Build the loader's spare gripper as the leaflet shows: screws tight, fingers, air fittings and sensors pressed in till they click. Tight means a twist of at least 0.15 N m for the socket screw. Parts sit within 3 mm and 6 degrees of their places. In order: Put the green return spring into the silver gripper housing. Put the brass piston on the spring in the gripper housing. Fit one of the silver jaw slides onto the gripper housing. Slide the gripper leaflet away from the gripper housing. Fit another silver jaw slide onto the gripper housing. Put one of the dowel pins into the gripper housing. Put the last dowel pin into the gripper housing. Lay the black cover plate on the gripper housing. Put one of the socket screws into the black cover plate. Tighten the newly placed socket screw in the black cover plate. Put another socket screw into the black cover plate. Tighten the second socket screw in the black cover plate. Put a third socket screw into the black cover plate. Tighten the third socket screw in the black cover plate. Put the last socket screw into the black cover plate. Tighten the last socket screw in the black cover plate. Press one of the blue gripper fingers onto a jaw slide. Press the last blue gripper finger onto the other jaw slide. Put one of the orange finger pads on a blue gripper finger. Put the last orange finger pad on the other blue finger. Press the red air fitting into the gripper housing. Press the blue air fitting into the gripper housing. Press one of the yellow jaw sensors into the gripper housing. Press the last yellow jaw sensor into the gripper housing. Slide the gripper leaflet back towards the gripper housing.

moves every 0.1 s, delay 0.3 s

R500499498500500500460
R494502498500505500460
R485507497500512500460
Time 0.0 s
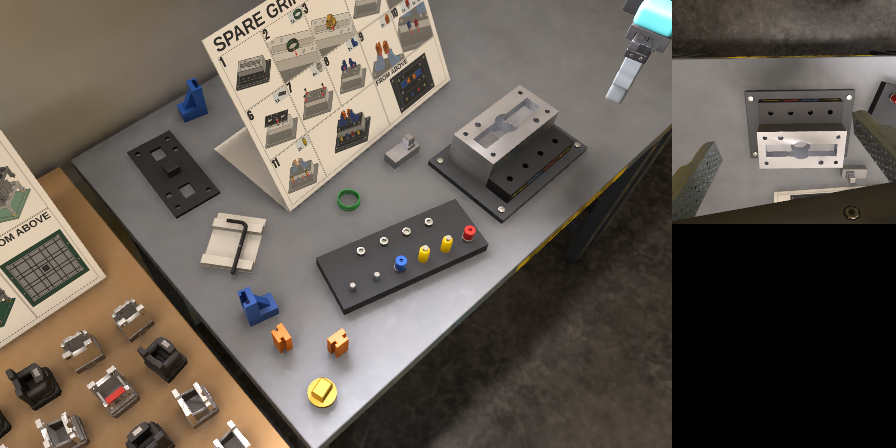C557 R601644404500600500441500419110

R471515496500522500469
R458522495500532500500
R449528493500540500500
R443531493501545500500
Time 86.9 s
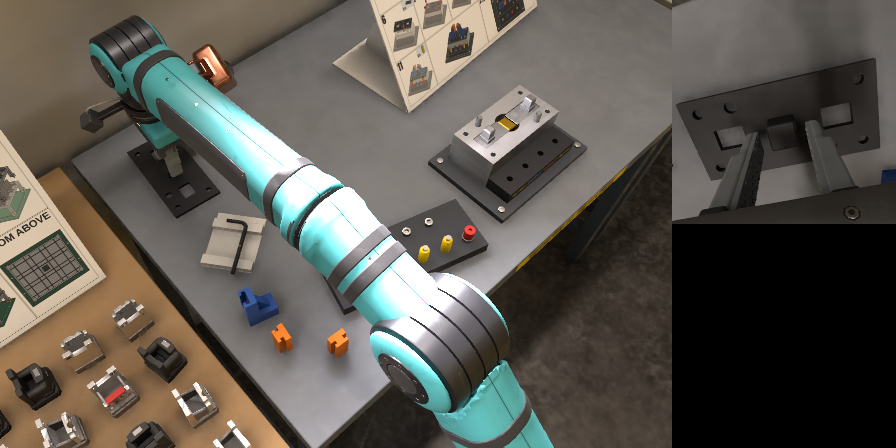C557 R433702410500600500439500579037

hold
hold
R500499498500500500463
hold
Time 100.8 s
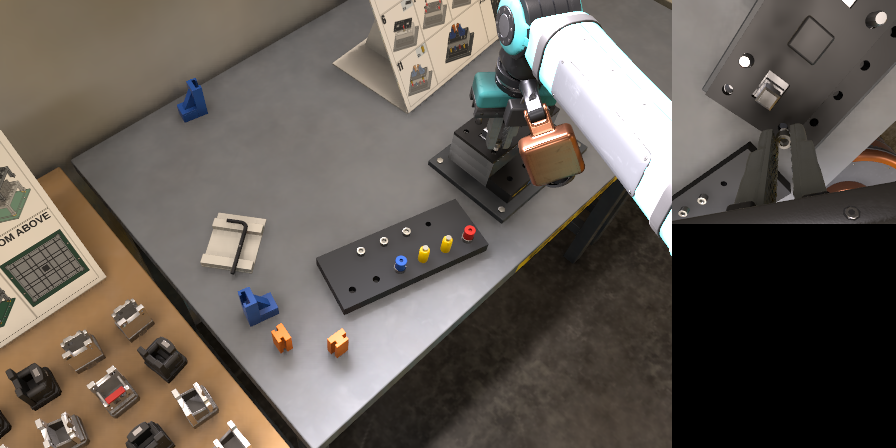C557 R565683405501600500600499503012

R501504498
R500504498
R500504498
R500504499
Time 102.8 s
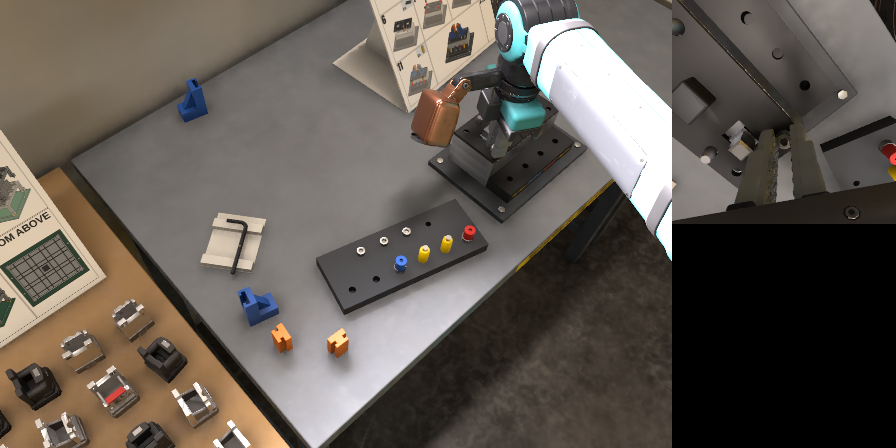C557 R565686405500600499503499400012

R500501499501572500500
R500501499501572500500
R500501499500572499500
R500501499500572499500
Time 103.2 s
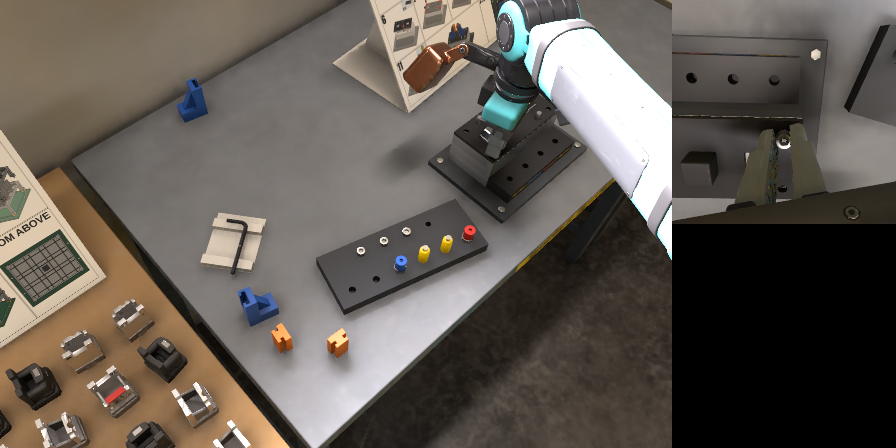C557 R565686405499600499437499423012

R500501499500572499500
R500501499501572499500
R500501499501572499500
R501501499500572499500
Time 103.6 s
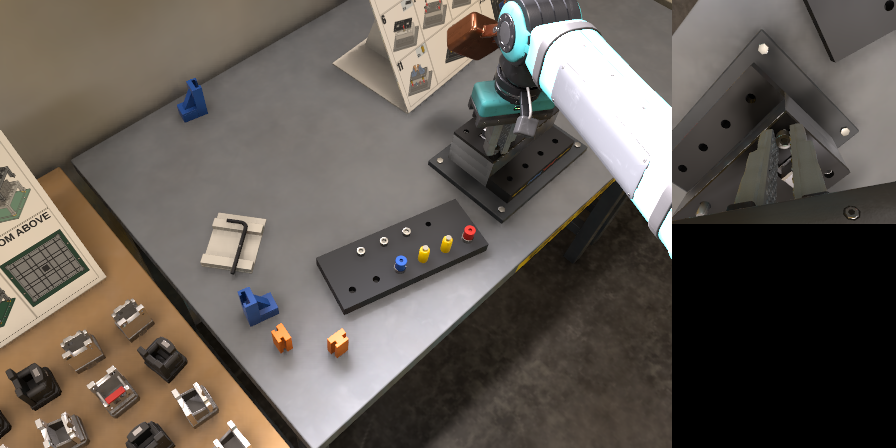C557 R565686405499600499400499493012

R501501499500572500500
R501501499500572500500
R501501499500572500500
R501501499500572499500
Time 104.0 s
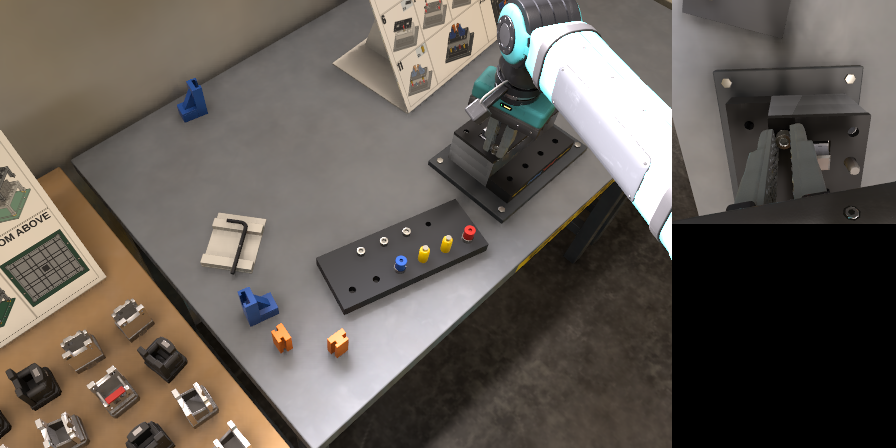C557 R565686405499600500427499568012

R501501499499572500500
R501501499499572500500
R501501499499572500500
R501501499499572500500
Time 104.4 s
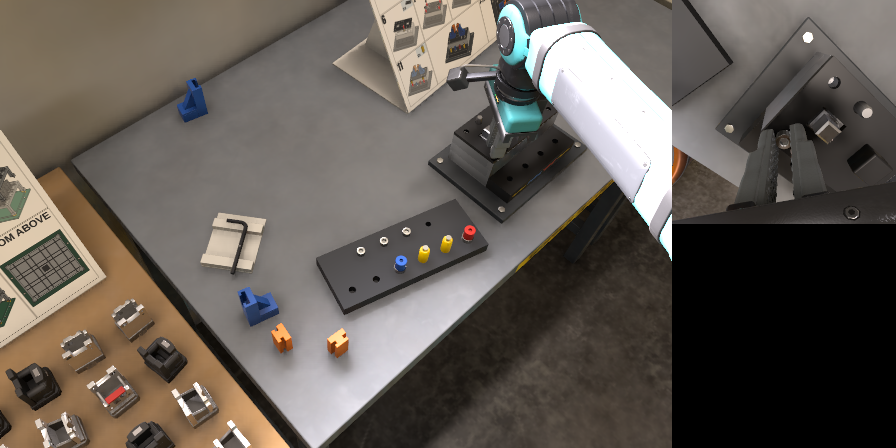C557 R565686405500600501499499600012

R501501499499568500500
R501501499500549500500
R501501499500527500500
R501500499500510500500
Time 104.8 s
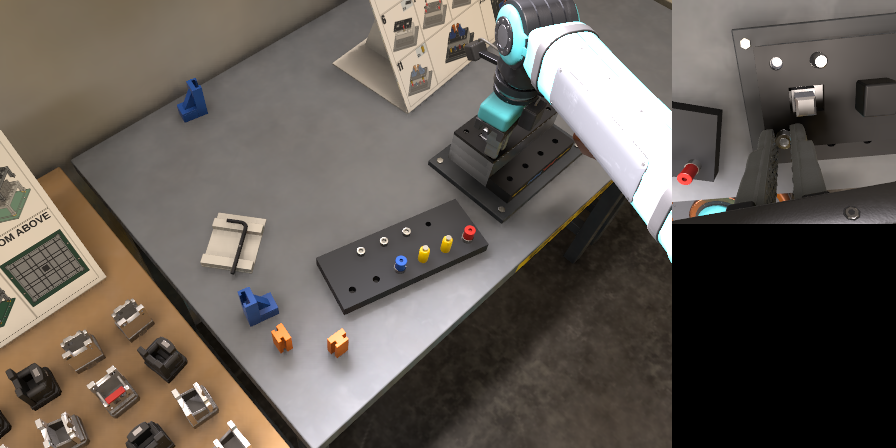C557 R565686405500600501579499562012

hold
hold
hold
R500498499
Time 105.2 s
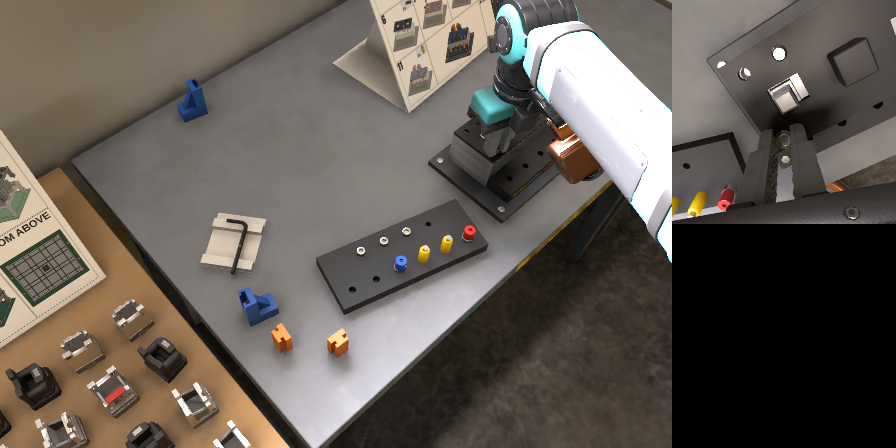C557 R565686405500600501591499541012

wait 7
R501499499500490500510
R501500499500479500507
R501500499500460500500
R500500498500445500500
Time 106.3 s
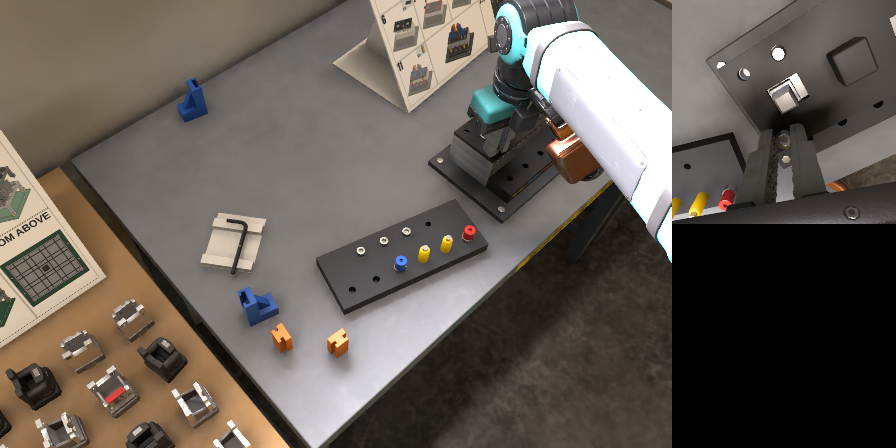C557 R565686406501600500590499543022

R500499498500434500500
R500498498500429500500
R500498499501428500500
R500498499501428500500
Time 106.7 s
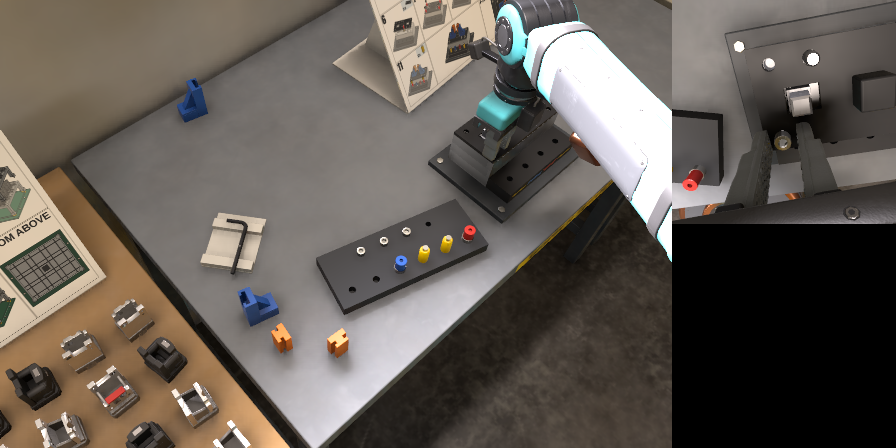C557 R565687406500600500563500577022

R500498499501429500500
R500498499501429500500
R500498499501429500500
R500498498501429500500
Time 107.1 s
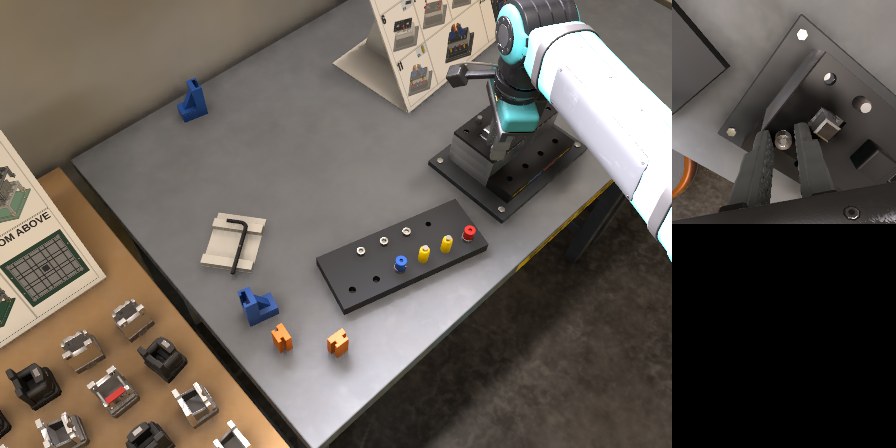C557 R565686406500600500487500599019

R500498498500429500500
R501498498500428500500
R501498499500428501500
R501498499500428501500
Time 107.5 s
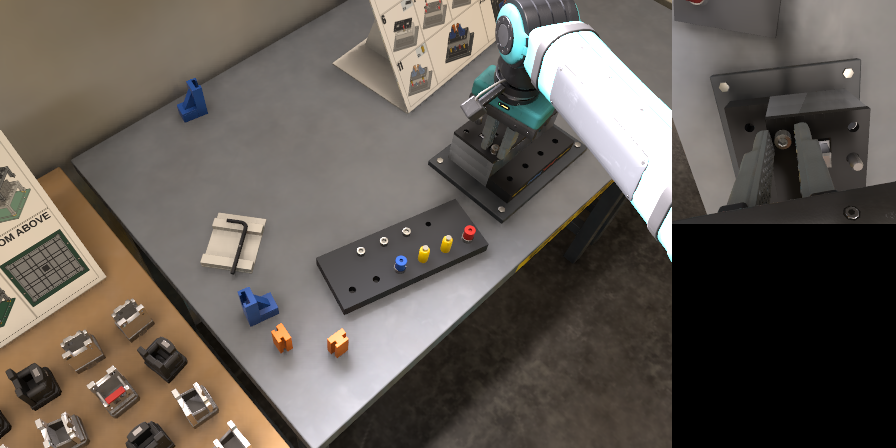C557 R565686405500600500413500550019

R500498498500429501500
R500498498500429500500
R500498498500429500500
R501498499500428500500
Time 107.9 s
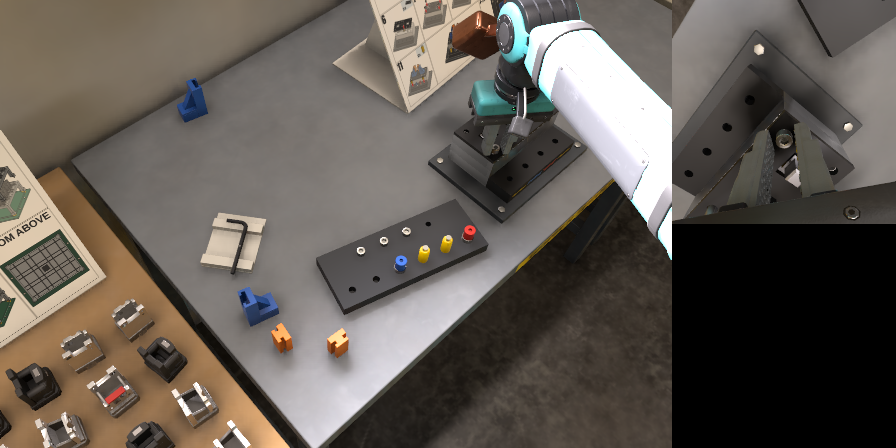C557 R565686406499600500402499481019

R501498499500428501500
R500498499500428501500
R500498499500429500500
R500498499500429500500
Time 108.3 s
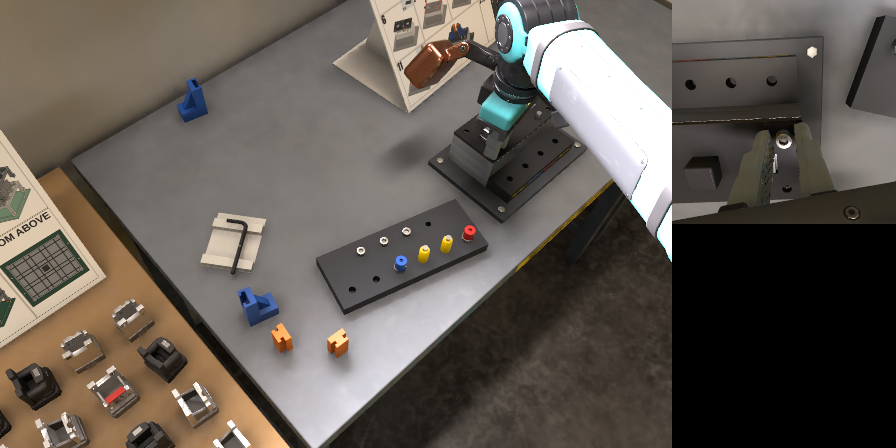C557 R565686405500600500456500410019

R500498499499429500500
R501498499499429500500
R501498499500429500500
R501498498500428500500
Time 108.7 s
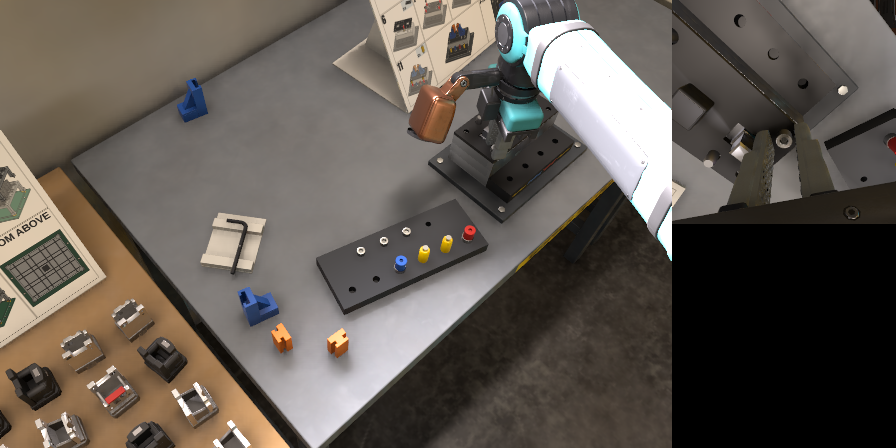C557 R565686405500600500535500406019

R500498498500428499500
R500498499500432499500
R500498499500451499500
R500498499
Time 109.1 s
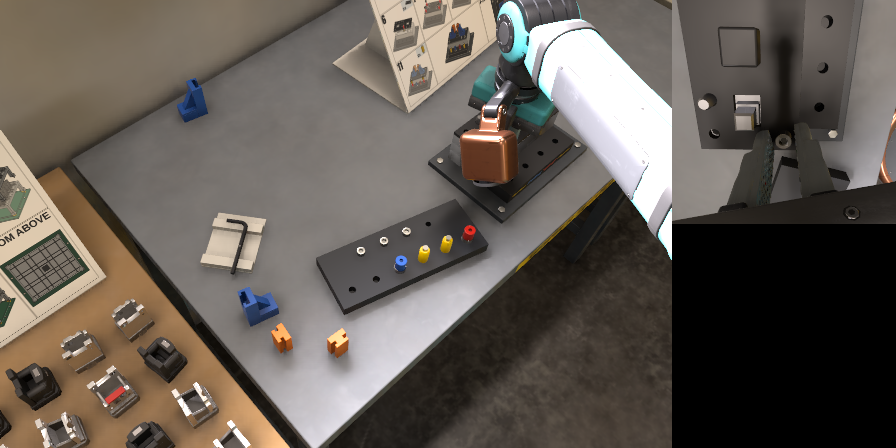C557 R565686405500600500588500453019

hold
hold
R500499499500500500500
hold
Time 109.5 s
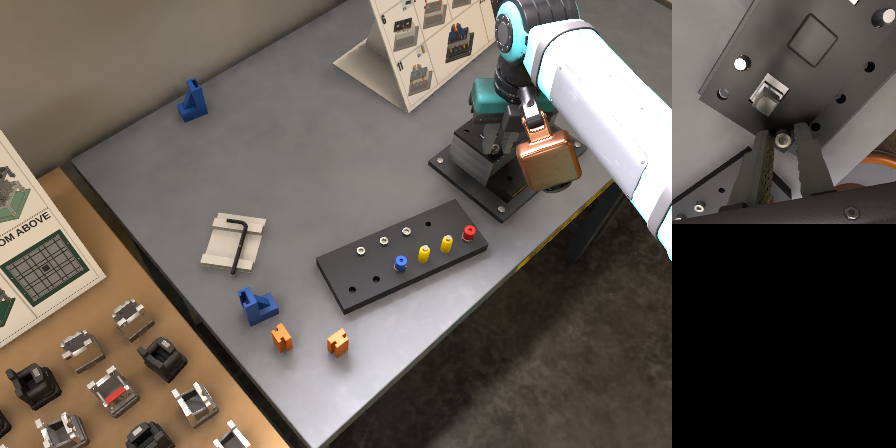C557 R565685405501600500600499504019

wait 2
R500498498500510500481
R500498498500522500500
R501498498500541500500
R501499498500556500500
R501499498500566500500
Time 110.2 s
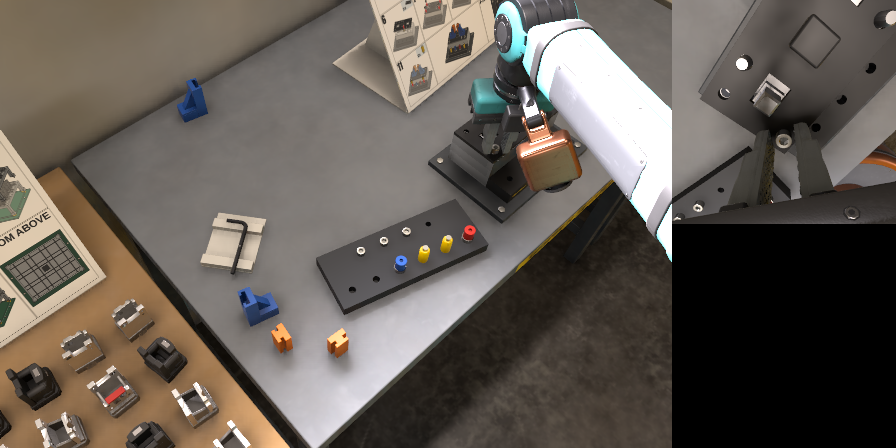C557 R565686406501600500600499503013

R500499498500570500500
R500499498500571500500
R500499498500572500500
R500499498500572500500
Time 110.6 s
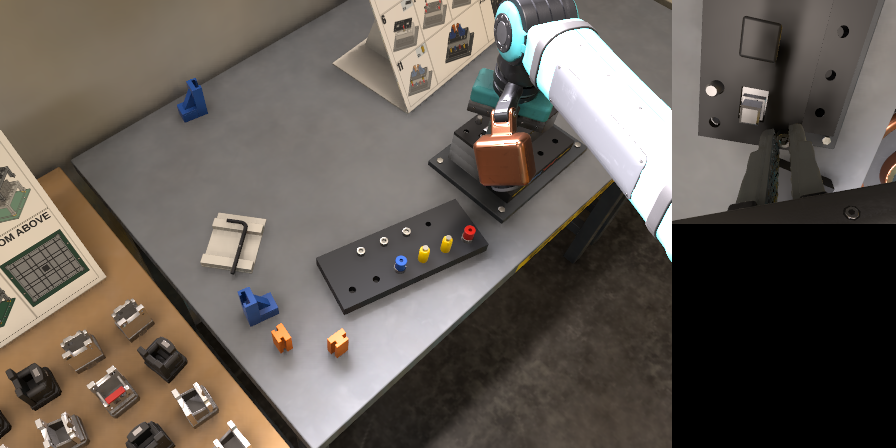C557 R565686406501600500587499450011

R500499499501572500500
R500499499501571500500
R500499499501571500500
R500499499501571500500
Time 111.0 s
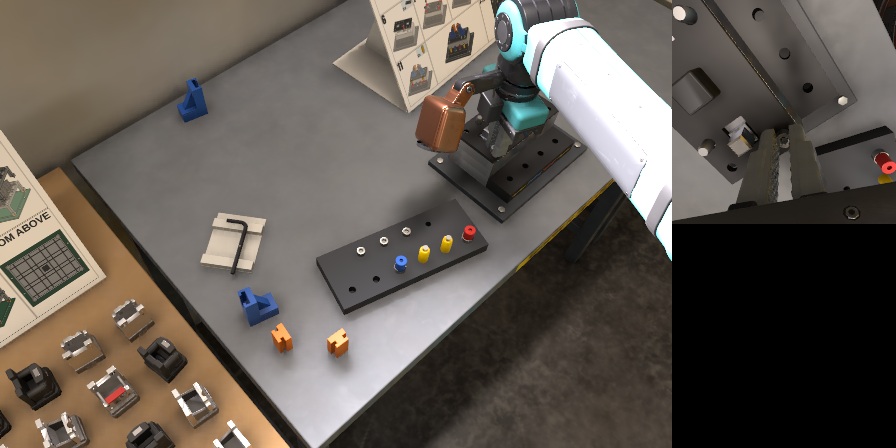C557 R565686405500600499513499401011

R500499499501572500500
R500499499501572500500
R500499499501572500500
R500499499501571500500
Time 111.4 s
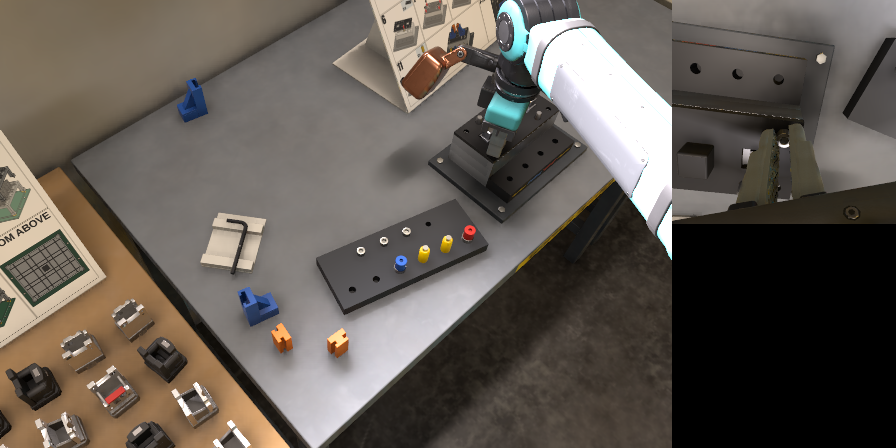C557 R565686405500600499437499422011

R500499499500571500500
R500499500500571499500
R500499500500571499500
R500499500500571499500
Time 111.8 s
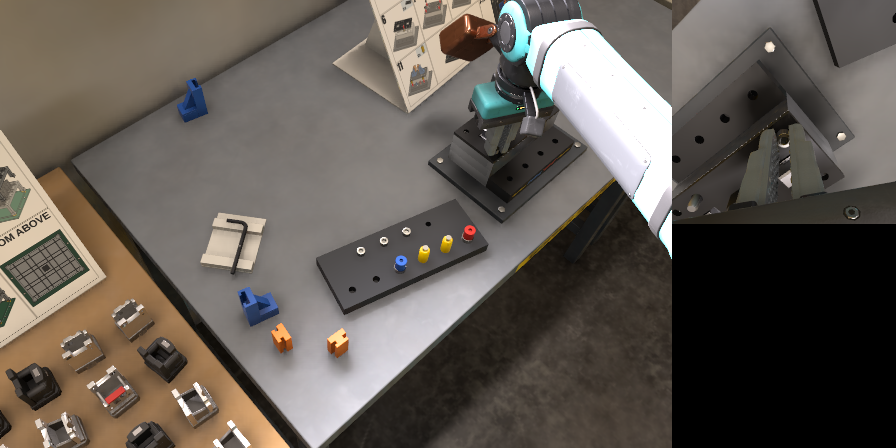C557 R565686405499600500400499493011

R501499500501572499500
R501499500500572499500
R501499499500572499500
R501499499500571500500
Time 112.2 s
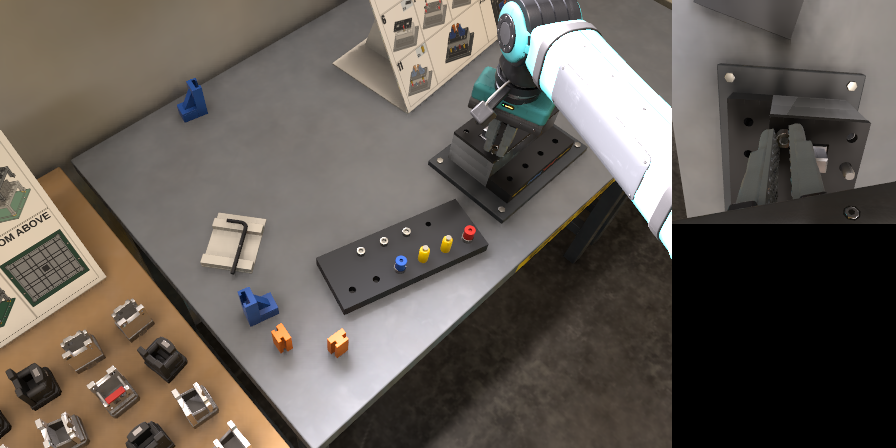C557 R565686405499600500427499568011

R501499499500571499500
R501499499500571499500
R501499499500572499500
R501499499500572500500
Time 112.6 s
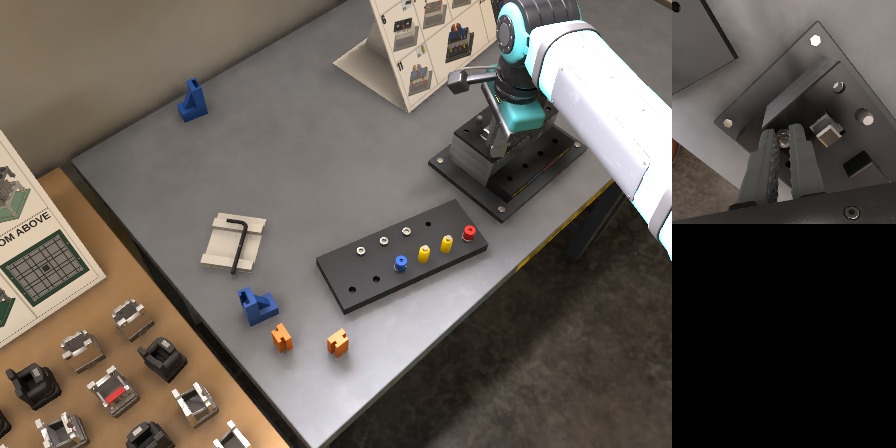C557 R565686405499600501500499600011

R501499499500568500500
R501499499500548500500
R501499499500526500500
hold
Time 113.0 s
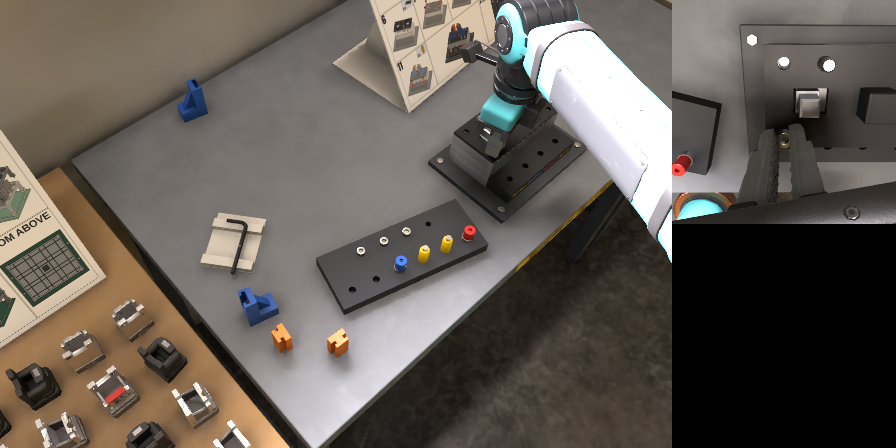C557 R565686406500600501573499568011

R501499499500502500500
hold
hold
R501499499500490500510
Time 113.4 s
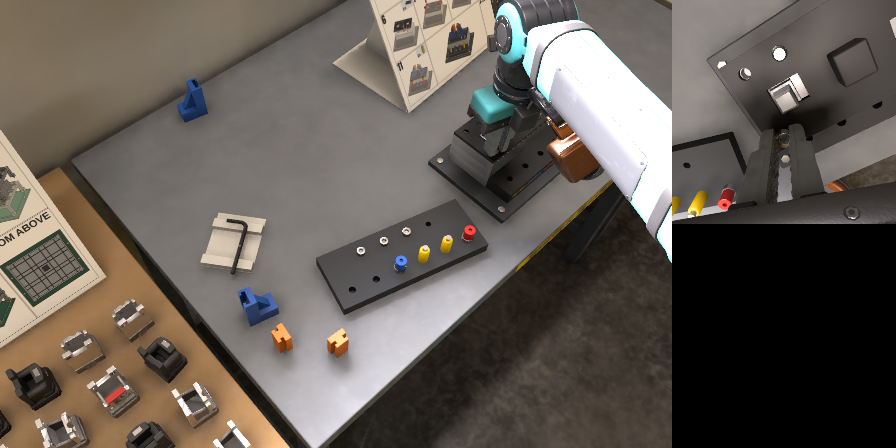C557 R565686406501600501591499542011

R501499499500478500508
R500499498500459500500
R500498498500444500500
R500498498500433500500
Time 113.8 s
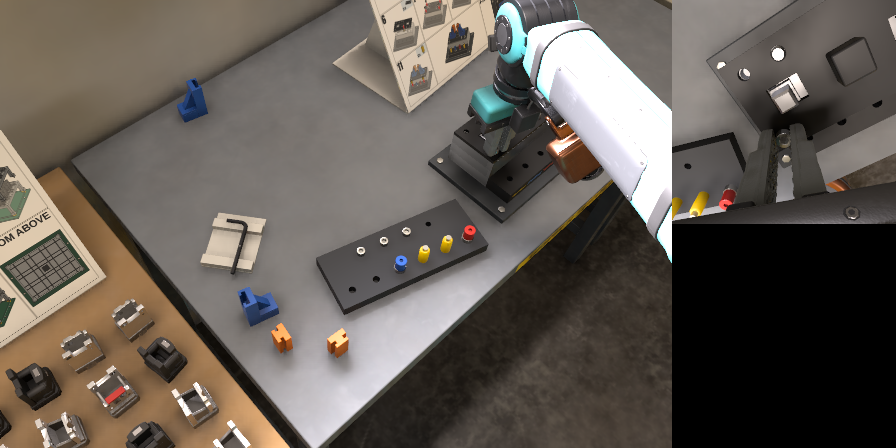C557 R565686406501600500589499545021

R500498499500429500500
R500498499501429500500
R500498499501429500500
R500498498501429500500
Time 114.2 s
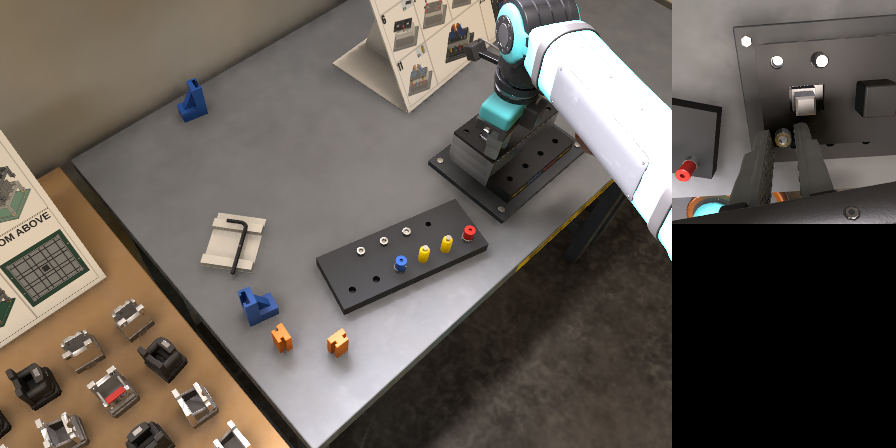C557 R565686405500600500546500589019

R500498498501428500500
R500498499501428500500
R500498499500428500500
R500498499500429500500
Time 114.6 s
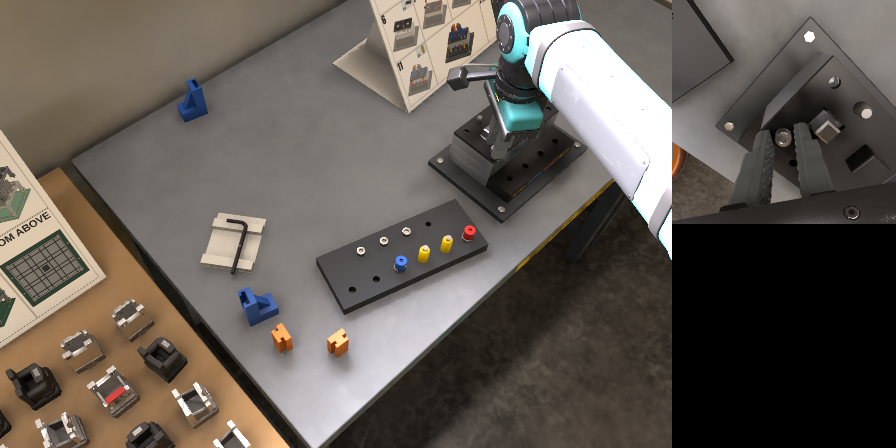C557 R565686406500600500477500597019

R500499498500429500500
R500499498500429501500
R501498498500428501500
R501498499500428501500
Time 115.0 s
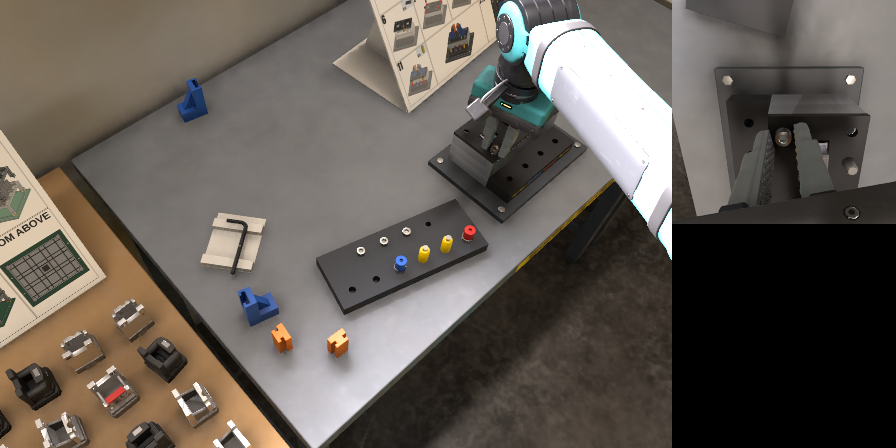C557 R565686406500600500413500549019

R501498499500428501500
R500499498500429500500
R500499498500429500500
R500498498500429500500
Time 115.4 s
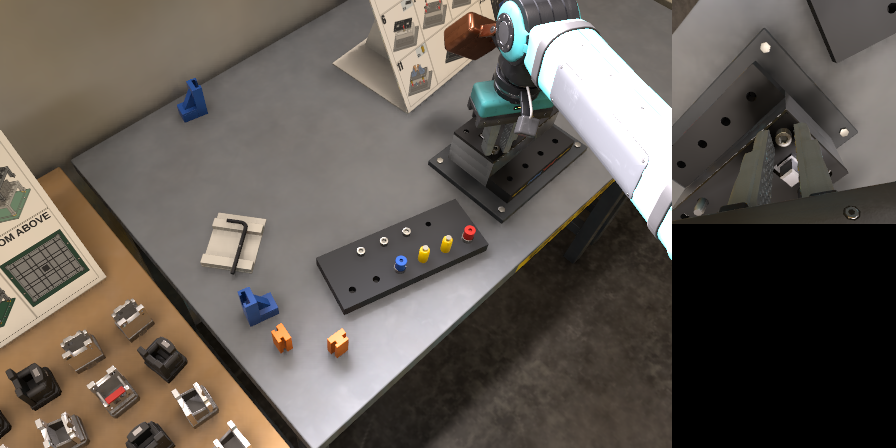C557 R565686405500600499404499470019

R501498499500428501500
R501498499500428501500
R501498499500428500500
R500498499500429500500
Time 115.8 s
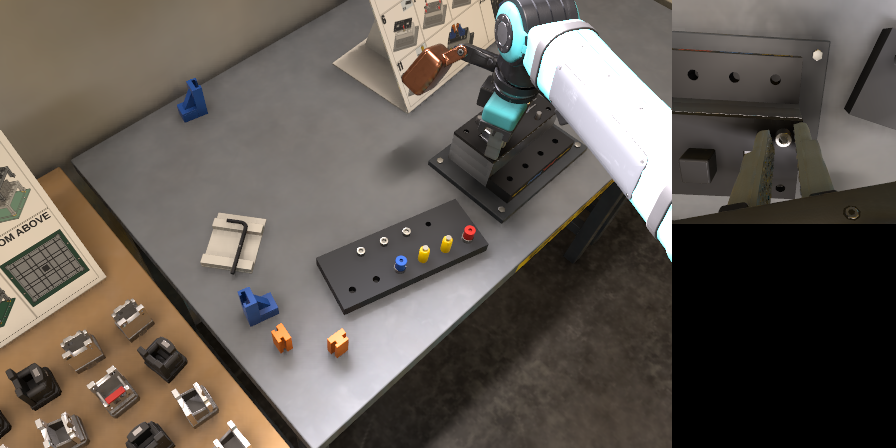C557 R565686405500600499466500406019

R500498499500429499500
R500499499499429500500
R500499499499429499500
R500499499499428500500
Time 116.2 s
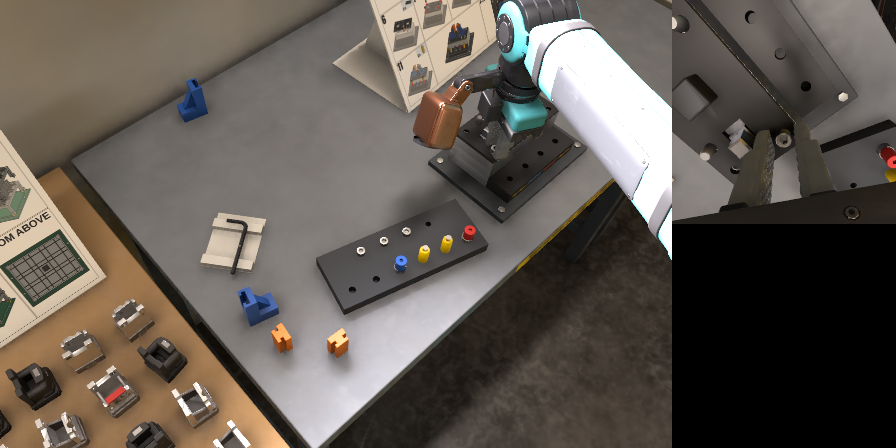C557 R565685405500600500545500411019

R500498499500432500500
R500498499500451500500
hold
R500499499500491499500
